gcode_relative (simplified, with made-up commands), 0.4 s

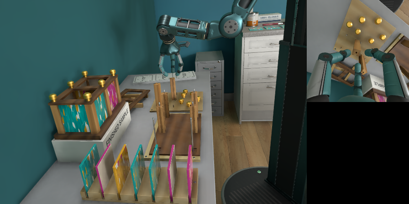R 384 -311 153, 0 0 -100, 53 84 0, 41, tips 0 -29 152, 25 15 153, -25 15 153. Base. Camera 853 766 525, -29 -87 -40, -93 36 -11

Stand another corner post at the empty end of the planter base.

G91 G1 X-0.1 Y-1.9 Z-7.9 A-0.1 B0.1 C-0.8 S41.3
